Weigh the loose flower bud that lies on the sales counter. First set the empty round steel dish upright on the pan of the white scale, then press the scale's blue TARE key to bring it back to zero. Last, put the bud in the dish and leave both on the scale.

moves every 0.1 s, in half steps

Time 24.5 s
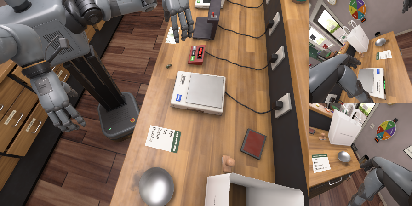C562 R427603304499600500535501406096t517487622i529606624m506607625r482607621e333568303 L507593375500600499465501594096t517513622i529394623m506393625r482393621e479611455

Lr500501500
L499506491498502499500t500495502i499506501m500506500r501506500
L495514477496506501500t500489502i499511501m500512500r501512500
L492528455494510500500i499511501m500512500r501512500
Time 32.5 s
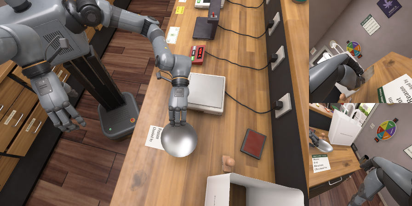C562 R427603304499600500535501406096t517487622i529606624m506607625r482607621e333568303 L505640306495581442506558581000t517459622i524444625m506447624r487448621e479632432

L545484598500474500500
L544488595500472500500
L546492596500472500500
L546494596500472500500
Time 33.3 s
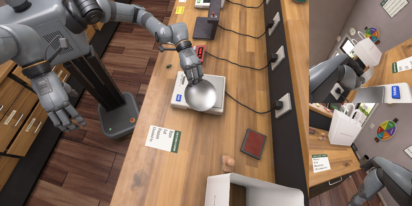C562 R427603304499600500535501406096t517487622i529606624m506607625r482607621e333568303 L525637348518581445474558577000t517459622i524444625m506447624r487448621e460632462

L543514591501474498500
L538528580500476500500
L524546548500486500500
L509556518i498521490
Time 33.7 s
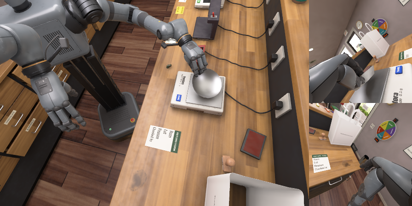C562 R427603304499600500535501406096t517487622i529606624m506607625r482607621e333568303 L532643362526581448463558573000t517459622i524444625m506447624r487448621e451634468

L501550503
L500538500
L498530499
L497526501t502481492i499516492m500504498r500504499
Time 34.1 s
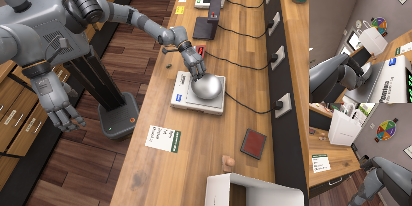C562 R427603304499600500535501406096t517487622i529606624m506607625r482607621e333568303 L532653362526581448463558573000t517460623i524446625m506447623r487448621e449636467

L499514502t502483493i499515493m500503499r500503499
Lt502482493i499514494
Lm500502499
L498500499
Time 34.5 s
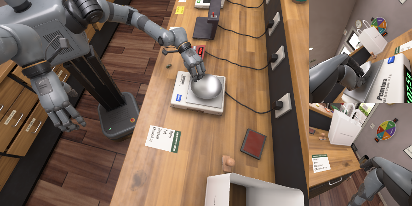C562 R427603304499600500535501406096t517487622i529606624m506607625r482607621e333568303 L532654362526581448463558573000t516461623i524446624m506448623r487448621e449636467

Lt502485495i499510496r500502499
Lt500495499i500503499m500501500r500501500
Lt500501500i500499500m500499500r500499500
Li500499500m500498500r500498500
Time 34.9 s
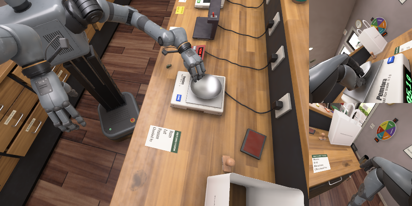C562 R427603304499600500535501406096t517487622i529606624m506607625r482607621e333568303 L532654362526581448463558573001t516463624i524445624m506447624r487448621e449636467

Lt500501500i500498500m500498500r500498500
Lt500502499i500498500m500497500r500497500
Lt500505500i501494500m500493501r499493500
Lt500506500m500493501r499492499
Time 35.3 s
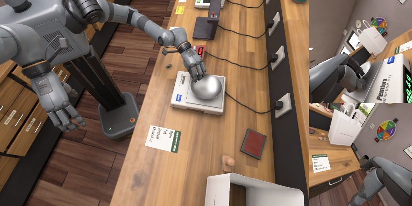C562 R427603304499600500535501406096t517487622i529606624m506607625r482607621e333568303 L532654362526581448463558573009t516467623i525441624m506442624r486442621e449636467

L500500500t500504500r499493500
Li500498500
Lm500499500
Li500499500m500499500
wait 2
L495486509
